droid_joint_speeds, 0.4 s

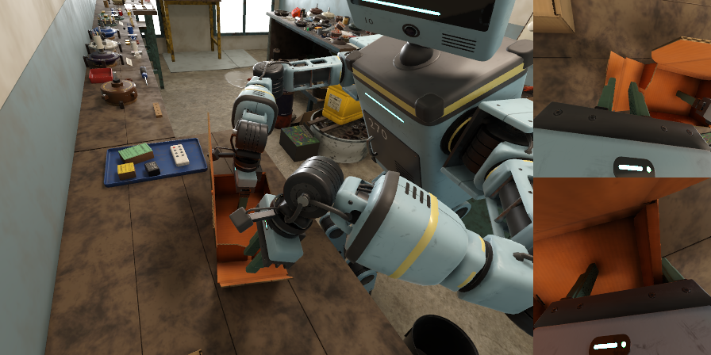R joints 115 8 -92 79 76 -86 78, 559 0 18, 13 -4 -99, -12 -99 3, 90. L joints 121 55 -83 101 81 -76 41, 596 276 129, 36 -14 -92, -12 -99 11, 24. Torso joints 353. Base. Camera 688 560 574, -27 -72 -64, -95 29 7

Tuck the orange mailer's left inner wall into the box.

[-0.01, 0.00, -0.01, 0.01, -0.01, 0.01, 0.01, 0.18, -0.09, -0.10, -0.01, -1.06, 0.73, -0.39, -1.01, 0.78, 0.001, 0.000, 0.000, 0.000]
